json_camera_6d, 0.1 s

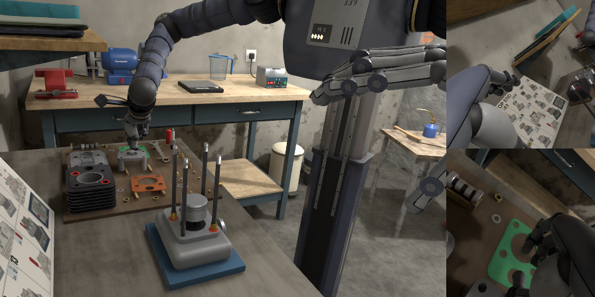R -274 2 1017, -7 94 35, -39 -35 85, 12, tips 16 28 106, 17 67 108, 6 43 74, -10 40 66, -21 39 59. L 133 -3 298, -57 53 63, 55 81 -18, 96, tips 15 12 123, 21 -106 124, 4 -106 125, -13 -107 122, -28 -104 102. Base. Camera 1286, 7 -93 -36
{"right": {"position": [-0.274, 0.002, 1.017], "rotation": [-0.918, 0.072, -0.391, -0.390, -0.347, 0.853], "gripper": 0.012, "thumb": [0.016, 0.028, 0.106], "index": [0.017, 0.067, 0.108], "middle": [0.006, 0.043, 0.074], "ring": [-0.010, 0.040, 0.066], "little": [-0.021, 0.039, 0.059]}, "left": {"position": [0.133, -0.003, 0.298], "rotation": [0.609, -0.247, 0.754, 0.555, 0.812, -0.182], "gripper": 0.096, "thumb": [0.015, 0.012, 0.123], "index": [0.021, -0.106, 0.124], "middle": [0.004, -0.106, 0.125], "ring": [-0.013, -0.107, 0.122], "little": [-0.028, -0.104, 0.102]}, "base": [0.000, 0.000, 0.000]}

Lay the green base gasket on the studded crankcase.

{"right": {"position": [-0.274, 0.009, 1.024], "rotation": [-0.916, 0.079, -0.393, -0.393, -0.365, 0.844], "gripper": 0.013, "thumb": [0.018, 0.028, 0.107], "index": [0.017, 0.067, 0.108], "middle": [0.006, 0.043, 0.074], "ring": [-0.010, 0.040, 0.066], "little": [-0.021, 0.039, 0.059]}, "left": {"position": [0.131, -0.003, 0.298], "rotation": [0.609, -0.248, 0.754, 0.556, 0.811, -0.182], "gripper": 0.096, "thumb": [0.015, 0.012, 0.123], "index": [0.021, -0.106, 0.124], "middle": [0.004, -0.106, 0.125], "ring": [-0.013, -0.107, 0.122], "little": [-0.028, -0.104, 0.102]}, "base": [0.000, 0.000, 0.000]}
